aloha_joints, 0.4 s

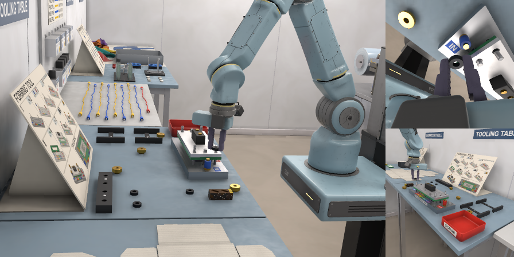R joints -1 23 17 123 -22 41 -44, 453 105 97, 1 0 -100, 86 -51 0, 18. Torso joints 510. Base. Camera 748 1255 480, -18 -94 -27, -98 17 7
[-0.016, 0.401, 0.299, 2.145, -0.381, 0.714, -0.769, 0.25, 0.510, 0.000, 0.000, 0.000]

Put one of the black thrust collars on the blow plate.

[0.062, 0.349, 0.256, 2.209, -0.327, 0.694, -0.735, 0.00, 0.510, 0.000, 0.000, 0.000]
